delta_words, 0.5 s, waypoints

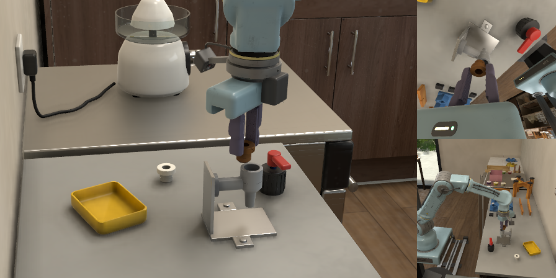R 64 370 839, 0 100 0, 57 0 82, 27. Camera 495, 1 41 91, 100 -3 0

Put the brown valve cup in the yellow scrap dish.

R left 111 down 26 away 9 cw 22 close 4
